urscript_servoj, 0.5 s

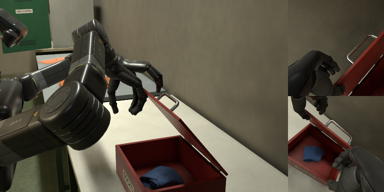R joints 129 41 -78 115 96 -98 70, 406 -121 302, -10 -1 -100, 99 10 -10, 31, tips 15 24 124, 21 70 125, 4 70 125, -12 70 122, -28 73 109. L joints 110 37 -75 118 50 -75 66, 528 42 295, 46 -16 -87, -83 29 -49, 33, tips 16 -21 125, 21 -69 125, 4 -70 125, -13 -70 122, -28 -73 109. Torso joints 207. Base. Camera 256 -1005 620, 22 93 -30, 97 -23 -1
servoj([2.2471, 0.7198, -1.3690, 2.0101, 1.6710, -1.7063, 1.2151]) # right
rq_move(174) # right
set_thumb([0.015, 0.024, 0.124]) # right
set_index([0.021, 0.070, 0.125]) # right
set_middle([0.004, 0.070, 0.125]) # right
set_ring([-0.012, 0.070, 0.122]) # right
set_little([-0.028, 0.073, 0.109]) # right
servoj([1.9112, 0.6474, -1.3010, 2.0642, 0.8740, -1.3138, 1.1513]) # left
rq_move(167) # left
set_thumb([0.016, -0.021, 0.125]) # left
set_index([0.021, -0.069, 0.125]) # left
set_middle([0.004, -0.070, 0.125]) # left
set_ring([-0.013, -0.070, 0.122]) # left
set_little([-0.028, -0.073, 0.109]) # left
set_torso([0.207])
set_base([0.000, 0.000, 0.0000])

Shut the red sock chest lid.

servoj([2.2116, 0.6172, -1.4062, 1.8276, 1.6125, -1.6812, 1.1356]) # right
rq_move(173) # right
set_ring([-0.012, 0.071, 0.122]) # right
servoj([1.8359, 0.6879, -1.3185, 2.2925, 0.7391, -1.3844, 1.2977]) # left
set_thumb([0.014, -0.022, 0.124]) # left
set_torso([0.206])
